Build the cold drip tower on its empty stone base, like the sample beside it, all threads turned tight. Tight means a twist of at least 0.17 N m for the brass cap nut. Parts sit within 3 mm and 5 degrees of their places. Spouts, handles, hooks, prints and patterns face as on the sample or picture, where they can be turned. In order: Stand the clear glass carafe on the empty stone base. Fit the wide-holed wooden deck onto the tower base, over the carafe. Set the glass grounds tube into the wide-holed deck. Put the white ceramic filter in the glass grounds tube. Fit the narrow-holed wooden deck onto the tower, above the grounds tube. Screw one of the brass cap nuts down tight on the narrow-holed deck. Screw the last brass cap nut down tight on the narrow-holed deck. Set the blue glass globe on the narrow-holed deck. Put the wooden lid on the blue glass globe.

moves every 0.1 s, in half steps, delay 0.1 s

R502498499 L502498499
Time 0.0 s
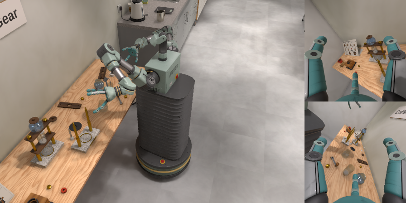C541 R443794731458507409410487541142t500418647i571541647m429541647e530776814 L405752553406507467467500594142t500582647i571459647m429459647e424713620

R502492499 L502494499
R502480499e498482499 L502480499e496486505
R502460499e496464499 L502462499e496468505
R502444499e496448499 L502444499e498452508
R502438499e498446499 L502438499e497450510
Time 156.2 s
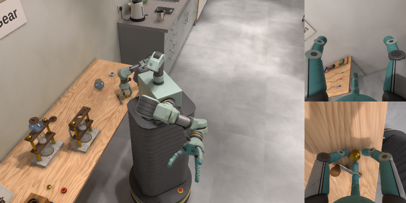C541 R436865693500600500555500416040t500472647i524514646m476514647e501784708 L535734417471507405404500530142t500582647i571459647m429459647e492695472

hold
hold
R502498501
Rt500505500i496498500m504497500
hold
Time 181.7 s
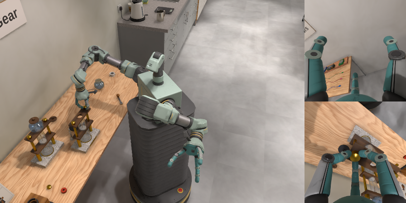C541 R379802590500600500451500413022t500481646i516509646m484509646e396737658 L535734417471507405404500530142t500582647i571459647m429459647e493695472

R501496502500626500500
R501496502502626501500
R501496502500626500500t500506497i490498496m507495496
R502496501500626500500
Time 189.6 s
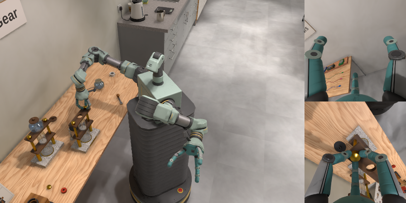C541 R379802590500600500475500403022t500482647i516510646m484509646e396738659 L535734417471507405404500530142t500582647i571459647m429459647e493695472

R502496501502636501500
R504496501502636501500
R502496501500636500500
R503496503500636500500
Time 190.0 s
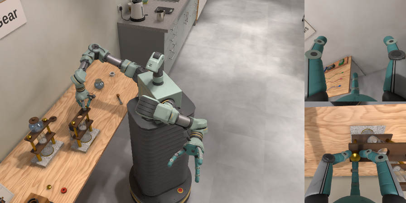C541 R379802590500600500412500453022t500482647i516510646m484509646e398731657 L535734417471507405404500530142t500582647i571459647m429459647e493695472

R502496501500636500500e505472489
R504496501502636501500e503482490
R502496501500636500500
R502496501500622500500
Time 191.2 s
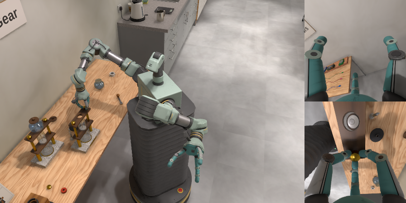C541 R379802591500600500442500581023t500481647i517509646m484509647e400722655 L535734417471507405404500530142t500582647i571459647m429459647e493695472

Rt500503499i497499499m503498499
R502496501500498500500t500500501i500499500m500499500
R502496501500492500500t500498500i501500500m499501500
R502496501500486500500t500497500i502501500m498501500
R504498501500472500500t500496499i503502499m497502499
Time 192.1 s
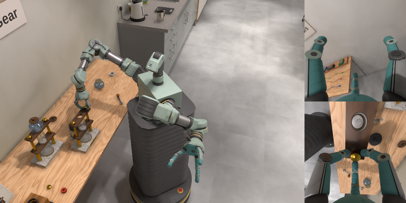C541 R379802590500600500418500558033t500475647i521512646m479512647e399726656 L535734417471507405404500530142t500582647i571459647m429459647e493695472

R503498503500368500500
R501498502499366502500
R502498501500366500500
R502498501500368500500
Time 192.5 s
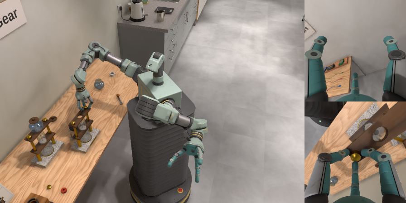C541 R379802590500600500402500482035t500475647i522513646m478512647e397733658 L535734417471507405404500530142t500582647i571459647m429459647e493695472

R502498501500368500500
R502498501498366499500
R502498501498366499500
R502498501500366500500
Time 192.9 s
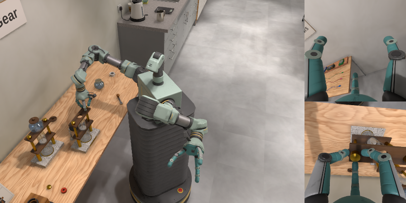C541 R380802590500600500437500422035t500475647i522513646m478512647e396738659 L535734417471507405404500530142t500582647i571459647m429459647e493695472

R501498502500368500500
R502498501500366500500
R502498501500366500500
R502498501499366502500
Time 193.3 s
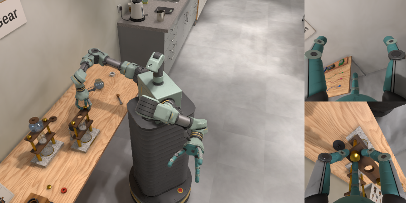C541 R379802590501600500525500403035t500475647i522513646m478512647e394746659 L535734417471507405404500530142t500582647i571459647m429459647e493695472

R502498501500368500500
R501498502498368499500
R502498501500366500500
R504496501498366499500
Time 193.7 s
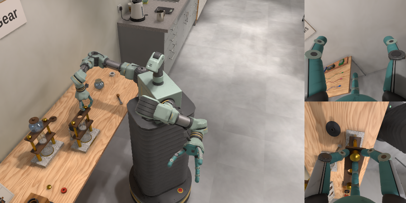C541 R379802590501600500587500451035t500475647i522513646m478512647e393752659 L535734417471507405404500530142t500582647i571459647m429459647e493695472

R504496501500366500500
R502498501500368500500
R502498501499366502500
R502498501498366499500e493544489
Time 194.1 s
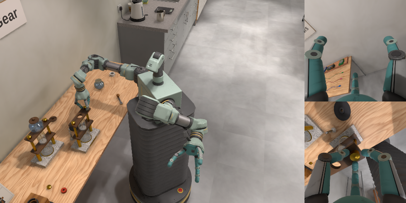C541 R379802590500600500595499531035t500475647i522513646m478512647e393757658 L535734417471507405404500530142t500582647i571459647m429459647e493695472

R502498501498366499500
R501498502500380500500t500505500i497498501m505497500
R501498502499402502500e498516493
R502496501499434502500t500505500i496498500m505497500
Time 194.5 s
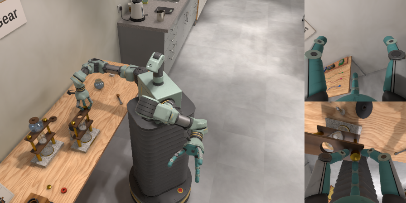C541 R379802590500600500546500589031t500477647i521512647m480511647e392764656 L535734417471507405404500530142t500582647i571459647m429459647e492695472

R502496501500464500500t500505500i495497500m504498500
Rt500501499i498499499m503499499
R502498501500498500500t500504498i494497497m507496496
Rt500505497i493496496m508496495
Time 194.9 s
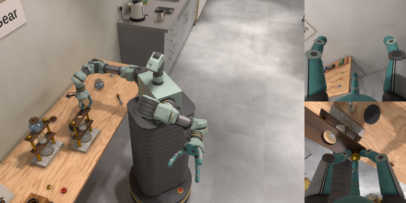C541 R379802590500600500524500597024t500480647i518511647m483509647e392763656 L535734417471507405404500530142t500582647i571459647m429459647e493695472

Rt500506498m508496496
R502496501500512500500t500505498
R504496501500532500500
R502496501500564500500
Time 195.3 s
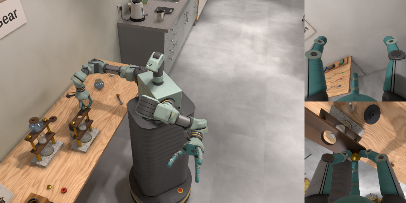C541 R379802590500600500528500596023t500481646i517510646m484509646e392763657 L535734417471507405404500530142t500582647i571459647m429459647e493695472

R502496501500594500500m507495497
R501496502500614500500
R501496502500624500500
R501496502500626500500t500505498i492496497m507495496
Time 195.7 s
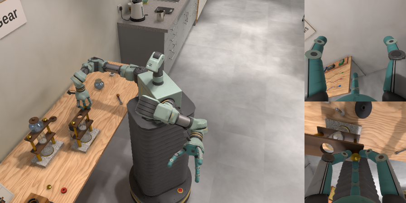C541 R379802590500600500575500566023t500481646i517510646m484509646e393758658 L535734417471507405404500530142t500582647i571459647m429459647e493695472

R502496501500626500500t500506498m508495496
R504496501500626500500t500507497i491496496m509494495
R504496501500626500500
R504496501500626500500m508494496
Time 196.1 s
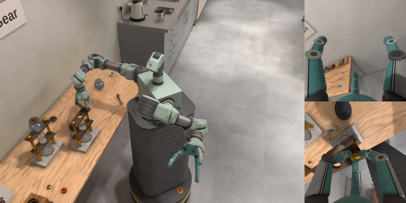C541 R379802590500600500600500494022t500481646i517509646m484509646e394751659 L535734417471507405404500530142t500582647i571459647m429459647e493695472

R502496501500626500500
R504496501502628501500
R504496501502628501500
R504496501500626500500
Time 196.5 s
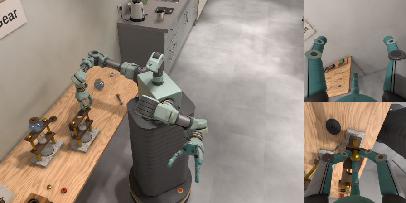C541 R379802590500600500567500426022t500481646i517510646m484509646e394745659 L535734417471507405404500530142t500582647i571459647m429459647e493695472

R502496501500626500500
R504496501500626500500
R504496501500626500500
R504496501500626500500
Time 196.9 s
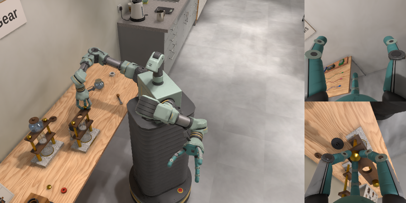C541 R379802590500600500496500400022t500481646i516510646m483509646e396740659 L535734417471507405404500530142t500582647i571459647m429459647e493695472

R504496501500626500500
R502496501500628500500i493495497m509495495
R502496501500628500500
R504496501500626500500
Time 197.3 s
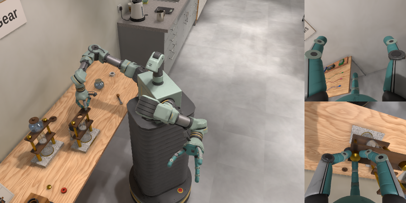C541 R379802590500600500427500432022t500481646i517510646m483509646e397734658 L535734417471507405404500530142t500582647i571459647m429459647e493695472

R504496501500626500500
R504496501500614500500
R502496499500594500500
R502496499500564500500i491496496m508492496
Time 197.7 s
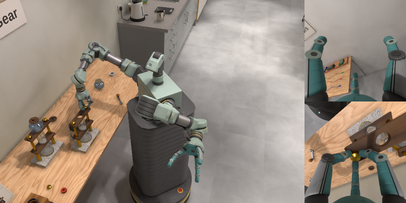C541 R379803591500600500400500499022t500481646i518509646m485510646e399728657 L535734417471507405404500530142t500582647i571459647m429459647e493695472

R502496499500534500500
Ri490499496m506490496
hold
hold
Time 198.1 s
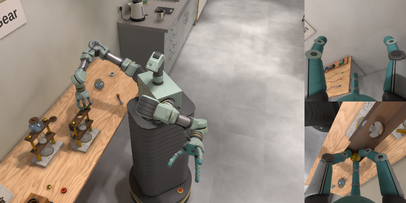C541 R379802590500600500402500520022t500481646i518508646m485511646e399727656 L535734417471507405404500530142t500582647i571459647m429459647e493695472

Rt500512495i484496493m513485492
R502498501500502500500t500519490i476491486m521480484
R502500501500508500500t500520489i474491485m522480483
R504500501500516500500m522480483e497506497
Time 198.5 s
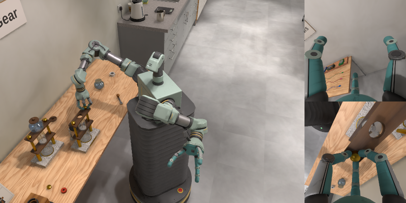C541 R379803590500600500402500520020t500482646i516507645m485510646e399727656 L535734417471507405404500530142t500582647i571459647m429459647e493695472

R504500501500536500500e495514503
R504500501500556500500i475492485m522479483
R502500501500568500500m521479484
R502502501500568500500
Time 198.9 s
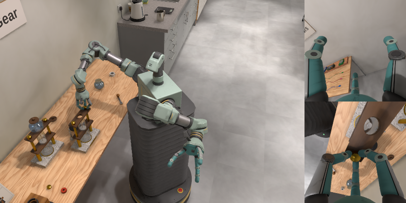C541 R379803590500600500409500542020t500482645i517507645m485510646e399728656 L535734417471507405404500530142t500582647i571459647m429459647e493695472

R502502501500554500500i473493485m521479483
R502502501500540500500
R500502500500528500500
R500502500500520500500t500517491i471495485
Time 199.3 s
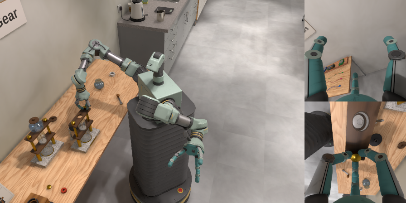C541 R380803590500600500428500569019t500483645i518506645m485509646e399725655 L535734417471507405404500530142t500582647i571459647m429459647e493695472

hold
hold
hold
Rt500509496i486496494m512490493
Rt500501500i499500500m501500500
